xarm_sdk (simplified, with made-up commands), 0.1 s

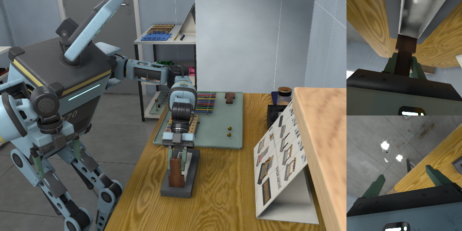R 379 -329 233, 0 0 -100, 25 97 0, 110. L 603 -30 104, 25 -67 -71, 94 34 0, 37. Base. Camera 1135 -871 804, -48 76 -45, 86 51 -5
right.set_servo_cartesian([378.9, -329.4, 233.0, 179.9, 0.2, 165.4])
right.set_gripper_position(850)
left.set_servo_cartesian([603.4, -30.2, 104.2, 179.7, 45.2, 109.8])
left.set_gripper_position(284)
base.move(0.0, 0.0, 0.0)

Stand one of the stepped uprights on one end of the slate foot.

right.set_servo_cartesian([378.8, -329.4, 233.0, 179.9, 0.2, 165.4])
left.set_servo_cartesian([603.4, -30.1, 97.0, 179.7, 45.2, 110.3])
left.set_gripper_position(0)
base.move(-0.3, 0.1, 0.0)
